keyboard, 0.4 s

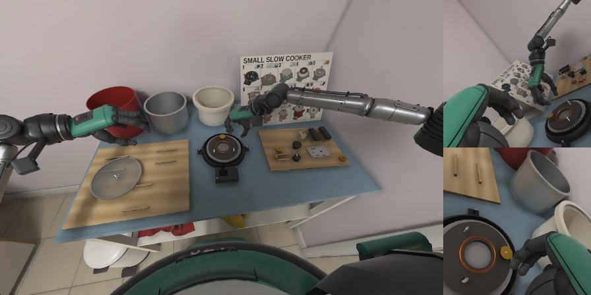R 65 433 416, 1 100 1, -88 0 48, 37, tips 14 20 124, 23 72 125, 6 72 125, -10 40 66, -22 40 59. L -236 314 290, 51 81 28, -72 58 -38, 46, tips 15 -16 125, 24 -77 125, 6 -77 125, -10 -40 66, -21 -39 60. Base. Head -9 48. Camera 512, 1 79 62, 100 -1 0

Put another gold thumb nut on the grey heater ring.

R> d92 r10 s11 q3 x1
